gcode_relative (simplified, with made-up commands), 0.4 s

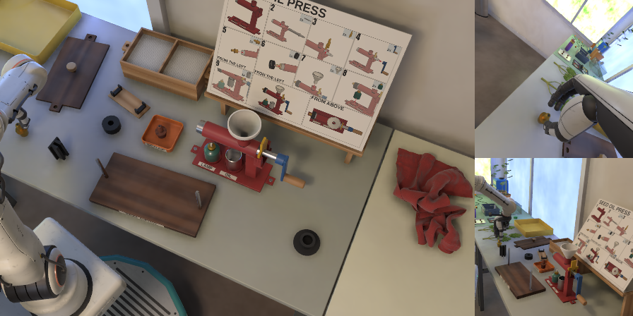R 318 440 77, -1 0 -100, -26 97 1, 38, tips 21 37 177, 33 96 178, 9 97 178, -14 57 93, -30 55 84. Base. Camera 127 -540 1307, 36 29 -89, 62 -78 0

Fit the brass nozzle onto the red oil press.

G91 G1 X1.2 Y2.3 Z-22.8 A0.0 B0.0 C0.0 S26.9
M100 (thumb) -0.6 1.3 0.5
M100 (index) 0.0 -4.0 0.5
M100 (middle) 0.0 -2.9 1.0
M100 (ring) 0.0 0.0 2.0
M100 (little) 0.0 0.0 2.0
